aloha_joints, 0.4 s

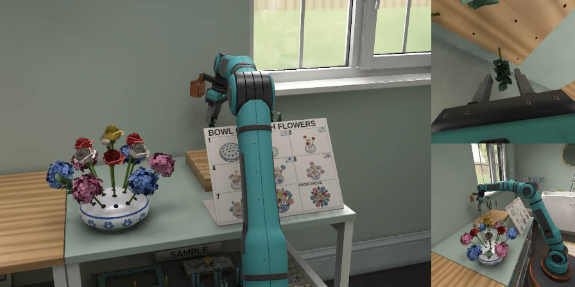R joints -6 23 71 14 75 -58, 934 140 948, 14 26 -96, -87 49 0, 48. Base. Camera -901 121 1423, 95 0 -30, 0 -100 -1
[-0.099, 0.400, 1.238, 0.251, 1.316, -1.008, 0.43, 0.000, 0.000, 0.000]

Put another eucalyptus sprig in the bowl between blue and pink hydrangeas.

[-0.099, 0.400, 1.236, 0.250, 1.319, -1.007, 0.23, 0.000, 0.000, 0.000]
